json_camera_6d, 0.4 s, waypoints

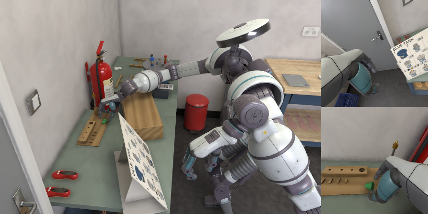R -351 66 1613, -20 96 18, -91 -25 32, 26, tips 21 26 153, 22 90 155, 9 54 93. L 130 201 822, -3 83 56, 95 -16 28, 40, tips 21 -27 153, 30 -88 155, 6 -88 154. Base. Camera 1006, 3 -83 -56
{"right": {"position": [-0.351, 0.066, 1.613], "rotation": [-0.352, 0.096, -0.931, -0.914, -0.251, 0.320], "gripper": 0.026, "thumb": [0.021, 0.026, 0.153], "index": [0.022, 0.090, 0.155], "middle": [0.009, 0.054, 0.093]}, "left": {"position": [0.130, 0.201, 0.822], "rotation": [-0.325, -0.536, 0.779, 0.945, -0.159, 0.284], "gripper": 0.040, "thumb": [0.021, -0.027, 0.153], "index": [0.030, -0.088, 0.155], "middle": [0.006, -0.088, 0.154]}, "base": [0.000, 0.000, 0.000]}

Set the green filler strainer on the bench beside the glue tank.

{"right": {"position": [-0.353, 0.078, 1.615], "rotation": [-0.352, 0.095, -0.931, -0.913, -0.253, 0.320], "gripper": 0.027, "thumb": [0.021, 0.025, 0.153], "index": [0.022, 0.090, 0.155], "middle": [0.009, 0.054, 0.093]}, "left": {"position": [0.130, 0.201, 0.822], "rotation": [-0.324, -0.536, 0.779, 0.945, -0.159, 0.284], "gripper": 0.041, "thumb": [0.021, -0.027, 0.153], "index": [0.030, -0.088, 0.155], "middle": [0.006, -0.088, 0.154]}, "base": [0.000, 0.000, 0.000]}
